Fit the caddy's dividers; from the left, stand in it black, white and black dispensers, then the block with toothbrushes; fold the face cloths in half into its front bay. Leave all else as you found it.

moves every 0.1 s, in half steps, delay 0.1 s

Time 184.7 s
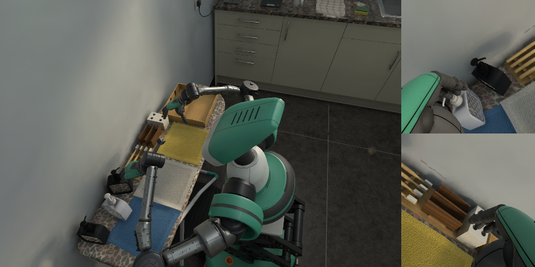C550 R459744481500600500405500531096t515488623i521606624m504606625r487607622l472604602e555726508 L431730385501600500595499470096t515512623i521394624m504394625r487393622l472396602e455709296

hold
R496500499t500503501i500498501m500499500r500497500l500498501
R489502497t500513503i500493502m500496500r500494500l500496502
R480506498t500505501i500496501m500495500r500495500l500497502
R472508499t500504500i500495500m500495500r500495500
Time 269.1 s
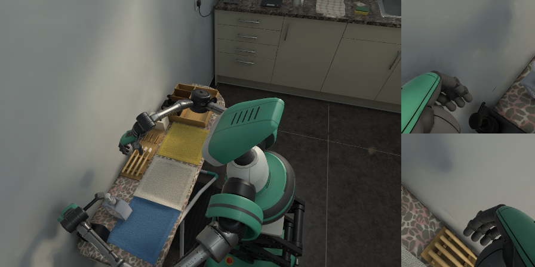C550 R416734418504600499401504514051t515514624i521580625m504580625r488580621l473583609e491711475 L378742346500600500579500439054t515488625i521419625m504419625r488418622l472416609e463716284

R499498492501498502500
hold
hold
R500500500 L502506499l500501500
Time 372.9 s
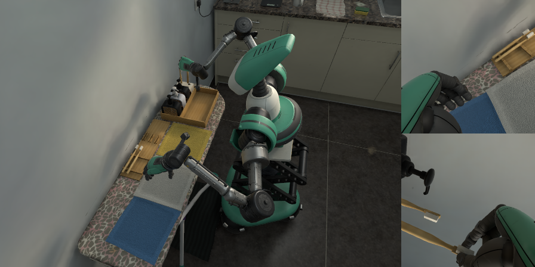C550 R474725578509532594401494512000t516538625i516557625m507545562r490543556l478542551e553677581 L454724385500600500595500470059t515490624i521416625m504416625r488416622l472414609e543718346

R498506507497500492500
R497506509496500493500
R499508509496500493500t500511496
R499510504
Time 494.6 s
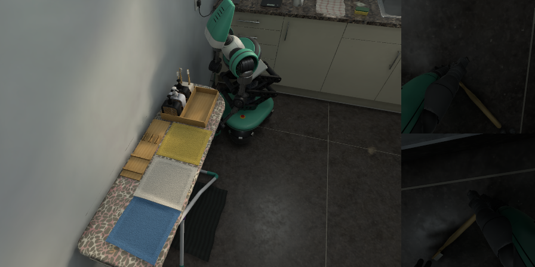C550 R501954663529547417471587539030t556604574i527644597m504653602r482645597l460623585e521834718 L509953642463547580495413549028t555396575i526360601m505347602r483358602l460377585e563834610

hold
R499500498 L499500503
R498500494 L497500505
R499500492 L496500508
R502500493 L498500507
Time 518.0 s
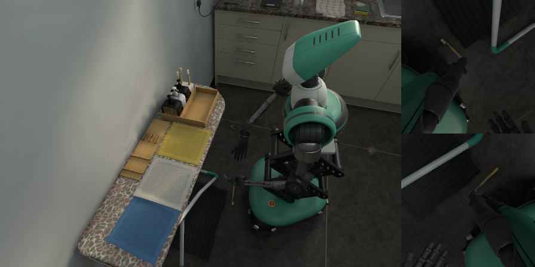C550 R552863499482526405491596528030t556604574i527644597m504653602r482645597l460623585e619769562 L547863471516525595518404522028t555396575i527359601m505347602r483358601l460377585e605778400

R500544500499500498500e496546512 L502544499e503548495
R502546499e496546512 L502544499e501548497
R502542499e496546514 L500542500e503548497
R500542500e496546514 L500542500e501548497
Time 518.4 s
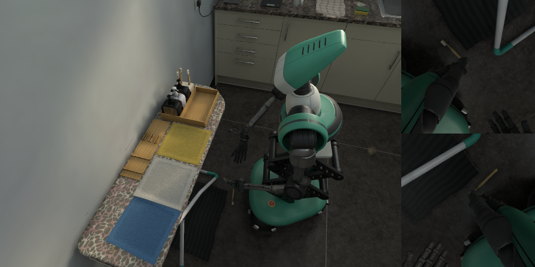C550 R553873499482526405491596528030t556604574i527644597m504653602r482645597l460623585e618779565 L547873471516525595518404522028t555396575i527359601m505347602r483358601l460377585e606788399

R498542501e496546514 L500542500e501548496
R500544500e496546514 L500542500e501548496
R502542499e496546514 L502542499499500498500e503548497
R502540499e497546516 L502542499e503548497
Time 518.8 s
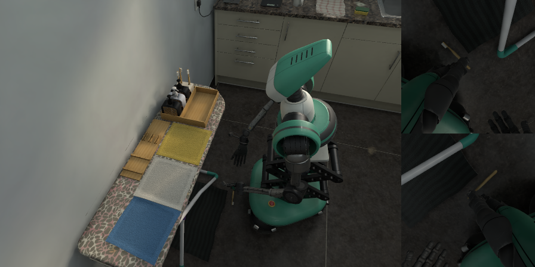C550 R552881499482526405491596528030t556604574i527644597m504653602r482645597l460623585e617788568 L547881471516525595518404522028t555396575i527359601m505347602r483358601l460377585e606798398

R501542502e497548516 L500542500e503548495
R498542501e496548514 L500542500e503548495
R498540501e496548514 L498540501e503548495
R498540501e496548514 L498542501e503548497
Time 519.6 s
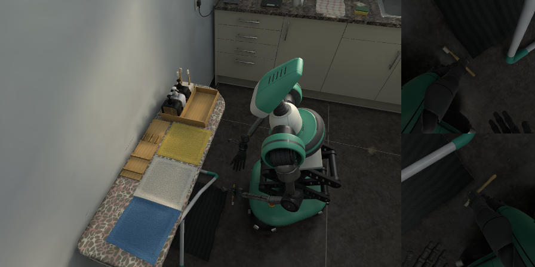C550 R552899499482526405491595528030t556604574i527644597m504653602r482645597l460623585e616808574 L547899471516526595518404523028t555396575i527359601m505347602r483358601l460377585e607818397

R498524501e501538516 L498524501e506540494
R499516498e501528510 L498518501e504528499
R498510501e501516504 L496510501501500502500e503516501
R498504501501502502500e500506500
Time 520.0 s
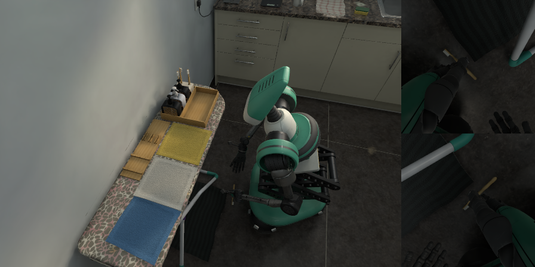C550 R551903499482526405491595528030t556604574i527644597m504653602r482645597l460623585e616815577 L546904471516526595518404523028t555396575i527359601m505347602r483358601l460377585e608824396

R500502500e500502500 L500502500
Re499500498
R502502499
hold
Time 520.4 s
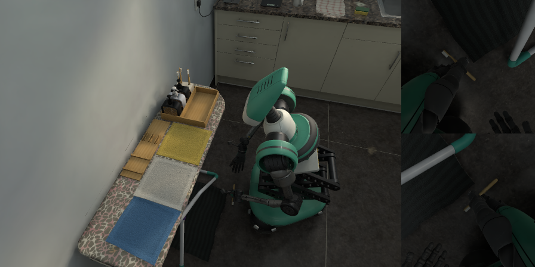C550 R551903499481527405490595529030t556604574i527644597m504653602r482645597l460623585e616815577 L546903471516526595519404523028t555396575i527359601m505347602r483358601l460377585e608824396

hold
R502510499 L501510502
R502520499502500499500 L501520502498498501500
R500530500506500498500 L501530502494498502500
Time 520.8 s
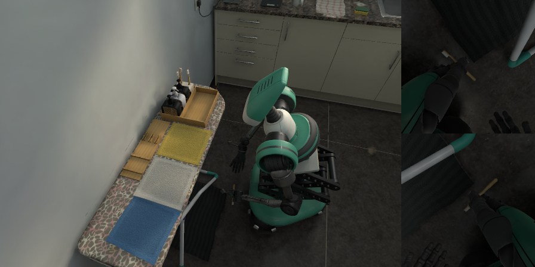C550 R551905499481527406490595529030t556604574i527644597m504653602r482645597l460623585e616815576 L546905471516526595518404523028t555396575i527359601m505347602r483358601l460377585e607825397

R499538503508500497500 L501540504492500503500
R501546504508502499500 L502546506492500501500
R501552504508502499500 L502550506492498501500
R501554502509502497500 L501554504490498501500
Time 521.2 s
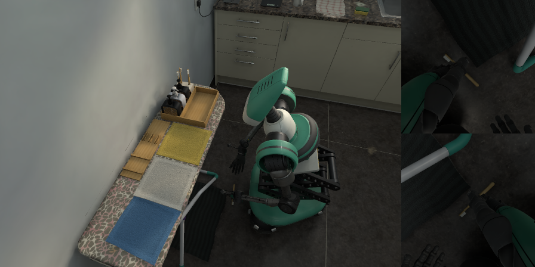C550 R551912499481531407491594533030t556604574i527644597m504653602r482645597l460623585e615818573 L546912472515530594520406527028t555396575i527359601m505347602r483358601l460377585e606826400

R499554503509502497500 L501554504490498501500e476512516
R501554504510502499500 L501554504490500501500e468512506
R501554504510502499500 L501554504488500502500e465512503
R501554504509502497500 L499554504488498502500e465512508
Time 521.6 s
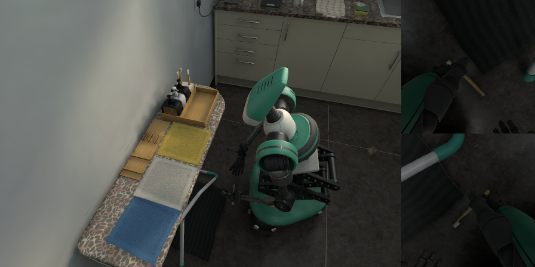C550 R551923500480537409492592539030t556604574i527644597m504653602r482645597l460623585e612822567 L546923473514536592520408533028t555396575i527359601m505347602r483358601l460377585e601829403

R501552502509502497500 L499552504491498503500i500501500e468510517
R501552502510502499500 L501552504492498503500i500497496e465510522
R500554500508500499500 L502552506492498501500e461510521
R499554498508500497500 L501552504492500501500e460510526
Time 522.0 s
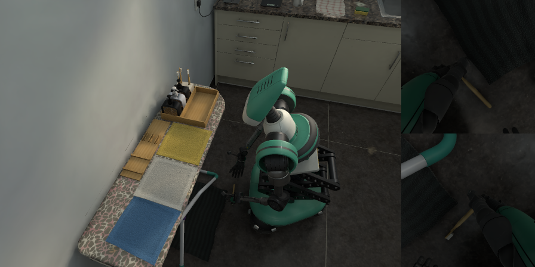C550 R551936501480543412494589545030t556604574i527644597m504653602r482645597l460623585e607828558 L546936474512542590522411539028t555396575i526361602m505347602r483358601l460377585e591832407

R499554496506502498500 L501552504494500500500
R498552494504502499500 L501550504
R501548496 L501546504496498501500i500501500
R497538499 L499538503i500497496
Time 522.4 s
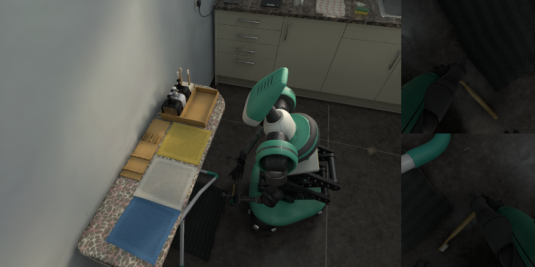C550 R551946500480546413495588547030t556604574i527644597m504653602r482645597l460623585e602830550 L546946475512545589522412542028t555396575i526359601m505347602r483358601l460377585e585833413

R500530500 L501528502
R499518498 L500516500
R502508499502500499500
hold
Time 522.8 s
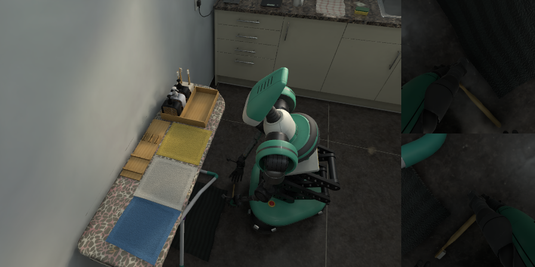C550 R551952500480546414495588548030t556604574i527644597m504653602r482645597l460623585e597832541 L546952475511546588522412543028t555396575i526359601m505347602r483358601l460377585e578833420

Li500501500
Li501497496
L500500500
R499500498 L501502502
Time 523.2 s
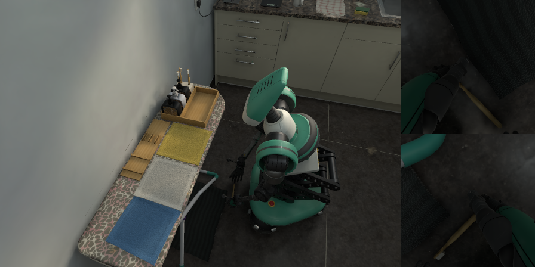C550 R551952500480547414495587548030t556604574i527644597m504653602r482645597l460623585e597832541 L546952475511546588522413543028t555396575i526361602m505347602r483358601l460377585e578833420

R496506495503504501500 L502504506499500498500
R495510491504508501500 L503506509497500497500
R496512487505508503500 L502506514497500497500i500501500
R496508489505506503500 L502506514497500497500i500497496
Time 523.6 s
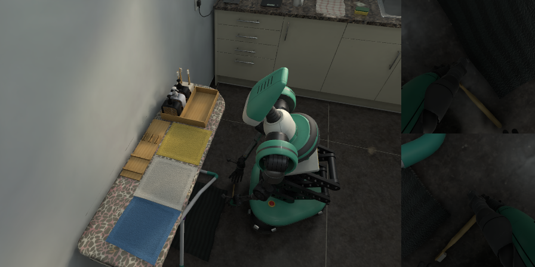C550 R550953499478548415496587550030t556604574i527644597m504653602r482645597l460623585e596832539 L546953476512547588521413544028t555396575i527359600m505347602r483358601l460377585e577833422

R498504488503504501500 L502504514i500497496
R499502492 L504502511
R499502490 L503500509
R497500492 L501500508
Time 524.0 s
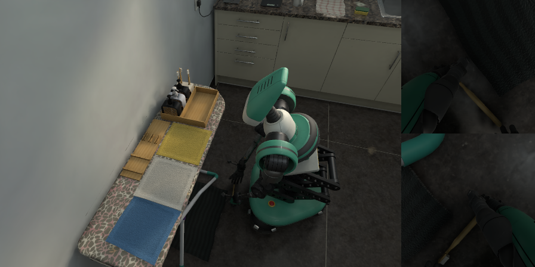C550 R550955497475549417497586552030t556604574i527644597m504653602r482645597l460623585e595833536 L547954479512548587520413545028t555396575i526360601m505347602r483358601l460377585e575833426

R498500494 L503500508m500501502
R498498494 L500498506m500501502
R498496494 L501496504m500501502
R499492498498500501500 L501494502
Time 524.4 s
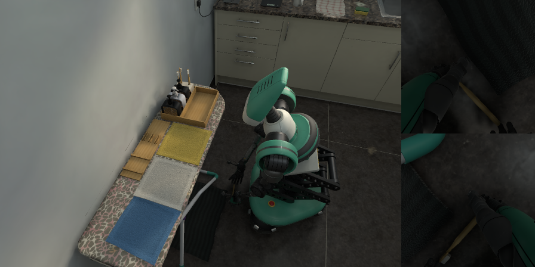C550 R549955496475550417497585552031t556604574i527644597m504655600r482645597l460623585e594833534 L547954480512548587520413545029t555396575i526360601m505345600r483358601l460377585e574833427

R500488500496500499500 L503490501504500499500
R503484503494500500500m500497503 L500484500506500498500m499503504
R503478503490498501500m500497504 L501478496510502499500
R502472506488498502500m500496504 L501472491513502500500m500504505
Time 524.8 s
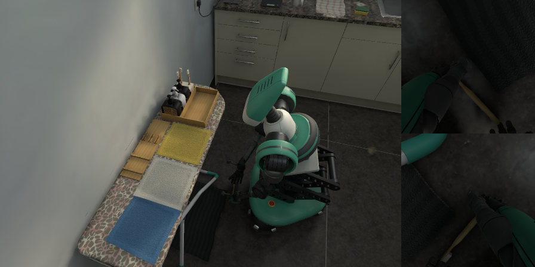C550 R549952496475548416497587550031t556604574i527644597m504655600r482645597l460623585e597832540 L547952480513546588519412544030t555396575i526360601m504344599r483358601l460377585e578833422

R501464508484498503500m500496505 L501466491516502499500m500505506
R501462508482498502500 L501464489518502498500m500506506
R503462508482496502500m500495506 L501464489519502500500m500505505
R500466506484496503500 L501468491517502501500m501504504
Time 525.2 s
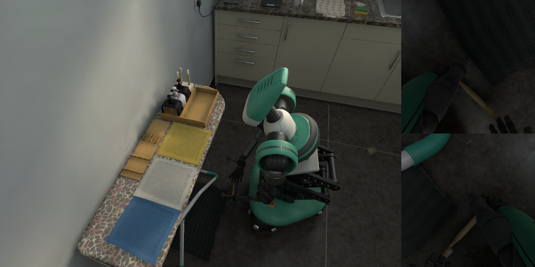C550 R550947498475540412496591542031t556604574i527644597m505656599r482645597l460623585e601831546 L547946478514538591519409536029t555396575i526360601m504345601r483358601l460377585e582833416

R501472504488498502500 L501472496515502499500
R500480500m499494507 L499480498510502499500m501505505
Rm499493507 L502490499
Rm500493507 Lr500497496
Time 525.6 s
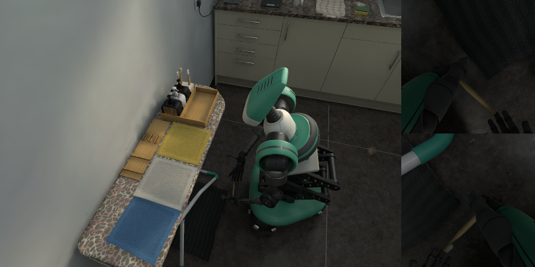C550 R550941499476534409494593536031t556604574i527644597m504655600r482645597l460623585e605830551 L547940476516531594520406528029t555396575i526360601m504345600r483358601l460377585e586833410

Rm500493507
Rm500493507
Rm500493508 B498499500
Rm500493508 Lr499497497 B489499497
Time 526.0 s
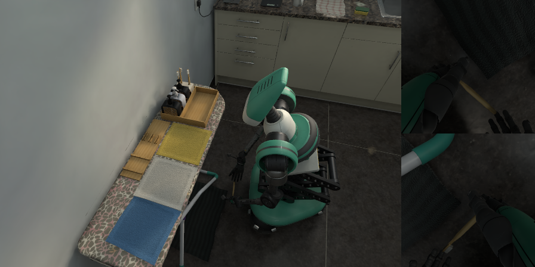C550 R550941499476534409494593536030t556604574i527644597m504653601r482645597l460623585e605830551 L547940476516531594519406527029t555396575i526360601m504345599r483358601l460377585e586833410

Rm500493508 Lm500506507 B476498494
Rm500494507 L502496506504500501500r499497496 B462497490
Lm500507508r500498497 B452496488
R500496494496500501500 Lr500500499 B443496485
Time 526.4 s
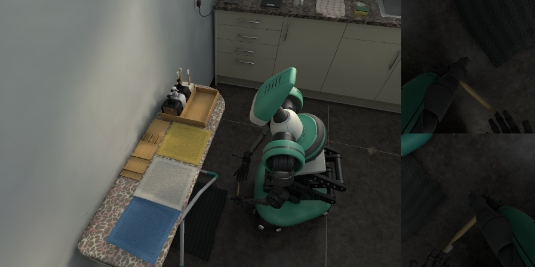C550 R565941500474534410495593536030t556604574i527644597m504654602r482645597l460623585e621830550 L562940476518530594520406526029t555396575i526360601m504345599r482354597l460377585e599833410

R500496494m500494506 Lm500507509r500501501 B439495484
Rm500493507 Lm500508509r500501501 B437495484
Rm500494506 Lm500509510 B440495485
Rm500493507 B446496486
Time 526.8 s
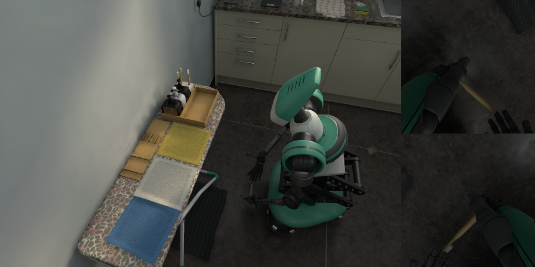C550 R589941499470534411496593536030t556604574i527644597m504654601r482645597l460623585e643830548 L585940476522530593521406526029t555396575i526360601m504345600r482355597l460377585e616833408

Rm500492508 Lm501509509 B456497488
Lm501509509 B467498491
Lm501509509 B481498495
Rm500492509
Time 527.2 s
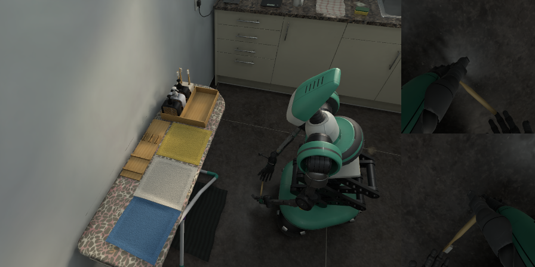C550 R608941498467534412497593537030t556604574i527644597m505654600r482645597l460623585e667830544 L602940475524530592522406525028t555396575i526360601m505347602r482355597l460377585e634833406

Rm499491509
hold
Rm499491510
Rm500491510
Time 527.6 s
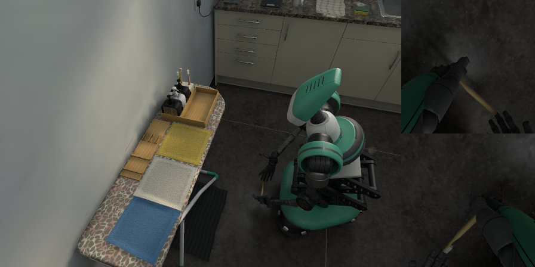C550 R608941498467534412498593537030t556604574i527644597m504654601r482645597l460623585e667830545 L602940475524530592522406525028t555396575i526359601m505347602r482355597l460377585e634833406

hold
hold
hold
R496488493 L500490506
R494480496495500504500 L498480507506500500500m500507509
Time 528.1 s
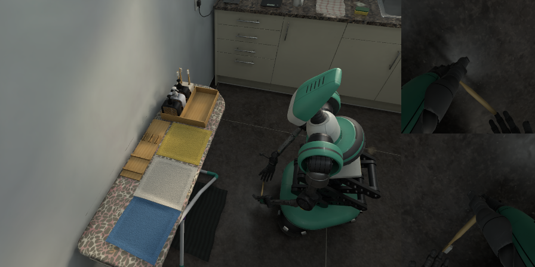C550 R608941498468534412498593537030t556604574i527644597m504654601r482645597l460623585e667830545 L602940475524531592522406525028t555396575i526359601m505347602r482355597l460377585e634833406

R491468499494500506500m500490510 L494470508507500502500
R491462499492498509500m500491509 L492464509508500504500
R489456499492498509500 L490458508508502506500m500508509
R489452499492498509500 L492454507509502503500
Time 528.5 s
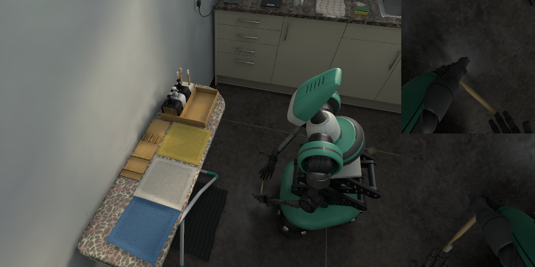C550 R606936499467532411494593536030t556604574i527644597m504653603r482645597l460623585e670828549 L601935475524530592524406524029t555396575i526359601m505346601r482355597l460377585e637832402

R487450500492500509500 L490452508509500503500
R487452500492500509500m500492508 L488454508510500505500m500508508
R485452501492498509500 L488456508510502505500m500507507
R484454501493498511500 L486456509510502505500
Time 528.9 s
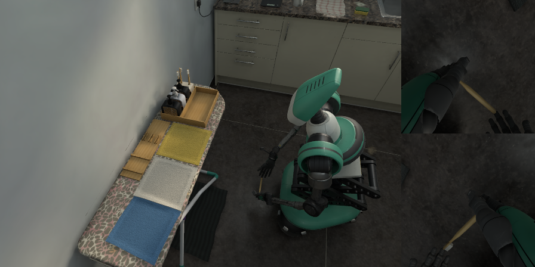C550 R604927501465528411489594534030t556604574i527644597m504653603r482645597l460623585e673825556 L598926475523528593528406521028t555396575i526359601m504347603r482355597l460377585e640830396

R483456499495498510500m500492507 L486458509510500505500m500506506
R482456497497500509500m500493507 L485458511508500506500
R480456498499500509500 L484460514508502506500m500507507
R480458498499500509500m500493507 L483460512506502506500m500508507
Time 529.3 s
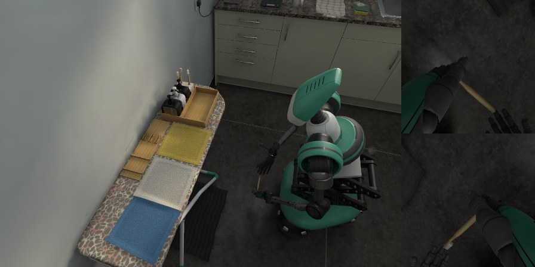C550 R600917503464526410483593533029t556604574i527644597m504652603r482645597l460623585e676821562 L594916476522526594533407517029t555396575i526359601m504346601r482355597l460377585e642828391

R478460499499500509500m500493507 L482460510506500506500
R478460497499500509500 L482462510506500506500i500501500
R478458497499500509500m500494506 L481462513506500506500i500497496m500509508
R478458499497498509500 L481462513506500506500m501508508
